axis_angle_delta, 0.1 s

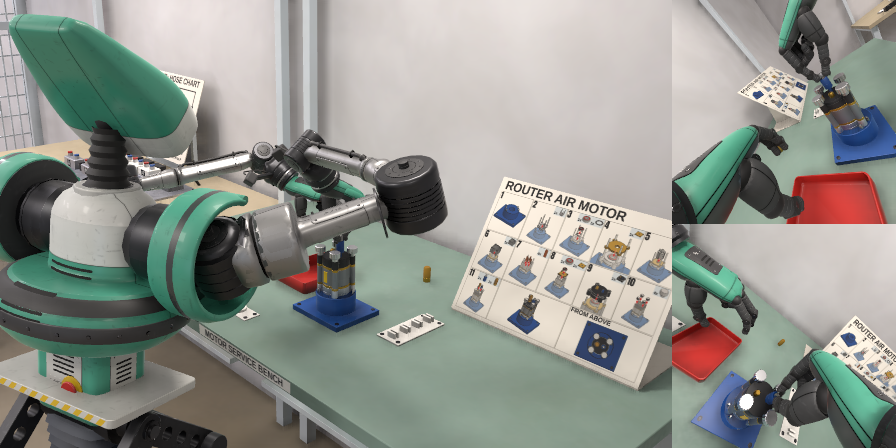R 491 -171 176, 0 0 -100, 95 -31 0, 0, tips 15 36 124, 16 55 125, 6 45 63, -10 43 56, -22 42 51. L 622 -52 120, 5 -34 -94, -12 93 -34, 68, tips 15 -5 125, 24 -88 125, 6 -88 125, -10 -40 66, -22 -39 60. Base. Camera -747 -883 722, 81 48 -34, 51 -86 1

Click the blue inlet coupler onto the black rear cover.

right position: 0.0 0.1 -0.3; thumb: 0.1 0.9 -0.2; index: 0.1 -0.9 -0.4; middle: 0.0 0.0 0.0; ring: 0.0 0.0 0.0; little: 0.1 0.0 0.0
left position: 0.0 0.0 0.0; gripper: 6.8; thumb: 0.0 0.1 0.0; index: 0.0 0.0 0.0; middle: 0.0 0.0 0.0; ring: 0.0 0.0 0.0; little: 0.0 0.0 0.0
base: 0.0 0.0 0.0
